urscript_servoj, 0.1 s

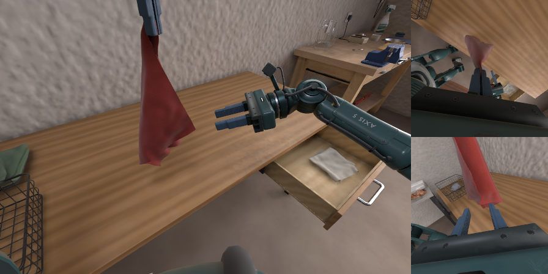R joints 70 32 -66 87 -50 55 -61, 489 32 1049, -12 94 -31, 99 13 1, 42. L joints 149 22 -127 73 -39 98 103, 461 158 1251, 4 -1 -100, 91 -42 4, 2. Torso joints 369. Base. Head 9 40. Camera 113 13 1306, 76 11 -65, 15 -99 0
servoj([1.2240, 0.5591, -1.1533, 1.5239, -0.8691, 0.9660, -1.0688]) # right
rq_move(157) # right
servoj([2.5969, 0.3778, -2.2156, 1.2686, -0.6782, 1.7110, 1.7898]) # left
rq_move(251) # left
set_torso([0.369])
set_base([0.000, 0.000, 0.0000])
set_head([0.1494, 0.7013])

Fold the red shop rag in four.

servoj([1.2244, 0.5542, -1.1512, 1.5146, -0.8645, 0.9780, -1.0768]) # right
servoj([2.5970, 0.3776, -2.2158, 1.2683, -0.6781, 1.7111, 1.7911]) # left
rq_move(254) # left
set_base([0.000, 0.000, -0.0002])
set_head([0.1478, 0.7012])
